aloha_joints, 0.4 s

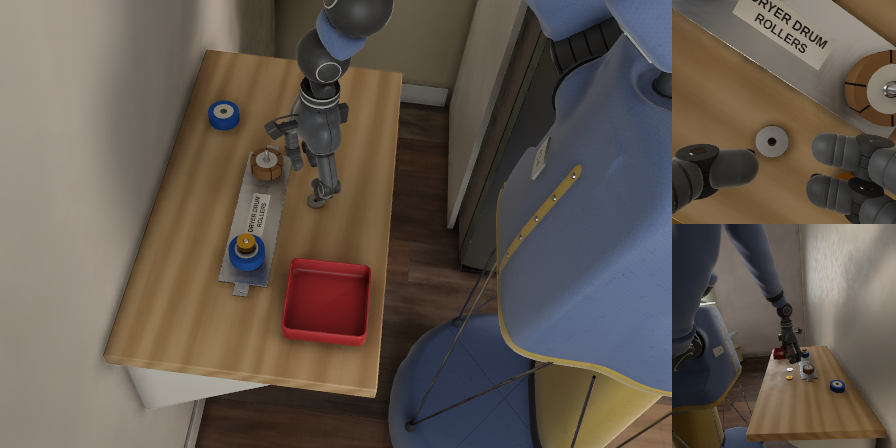R joints 138 21 -118 133 -54 25 -101, 522 -24 63, 4 1 -100, 50 -86 1, 32, tips 0 -28 159, 15 27 161, -15 26 160. Torso joints 507. Base. Camera 436 723 968, 3 -59 -81, -99 -13 6
[2.417, 0.373, -2.066, 2.324, -0.938, 0.435, -1.765, 0.21, 0.000, -0.028, 0.159, 0.015, 0.027, 0.161, -0.015, 0.026, 0.160, 0.507, 0.000, 0.000, 0.000]

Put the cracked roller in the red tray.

[2.483, 0.416, -2.057, 2.313, -0.973, 0.428, -1.704, 0.21, 0.000, -0.029, 0.159, 0.015, 0.027, 0.161, -0.015, 0.026, 0.160, 0.508, 0.000, 0.000, 0.000]
